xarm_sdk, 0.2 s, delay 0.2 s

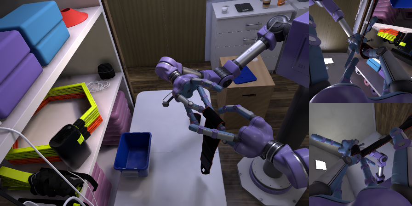R 687 -93 547, 0 98 -22, -98 -4 -20, 0, tips 0 -10 182, 116 0 177, 0 10 184, -115 0 177. L 695 -17 572, 0 -99 -15, 41 14 -90, 25, tips 0 22 179, 146 0 158, 0 -22 179, -146 0 158. Camera 1078 303 1140, -30 -66 -69, -83 54 -15
right.set_servo_cartesian([687.4, -92.6, 546.6, -138.2, 72.7, -47.1])
right.set_gripper_position(0)
right.move_thumb(0.0, -9.5, 181.6)
right.move_index(115.7, 0.1, 177.0)
right.move_middle(0.1, 9.7, 183.7)
right.move_ring(-115.3, -0.2, 177.0)
left.set_servo_cartesian([694.6, -16.6, 571.6, -99.4, 23.8, 176.3])
left.set_gripper_position(108)
left.move_thumb(0.0, 22.2, 179.0)
left.move_index(145.7, -0.1, 157.9)
left.move_middle(0.3, -22.2, 179.1)
left.move_ring(-145.6, -0.3, 157.5)

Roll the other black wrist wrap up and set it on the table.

right.set_servo_cartesian([687.4, -92.6, 546.7, -138.1, 72.7, -47.0])
right.move_thumb(0.0, 3.7, 174.3)
right.move_index(115.5, 0.1, 177.1)
right.move_middle(0.0, -10.5, 173.3)
right.move_ring(-115.4, -0.2, 176.9)
left.set_servo_cartesian([681.4, -15.5, 558.1, -128.8, 68.7, 143.3])
left.set_gripper_position(107)
left.move_thumb(0.0, 22.5, 178.8)
left.move_index(146.0, -0.2, 157.6)
left.move_middle(0.4, -22.0, 179.1)
left.move_ring(-145.6, -0.3, 157.4)
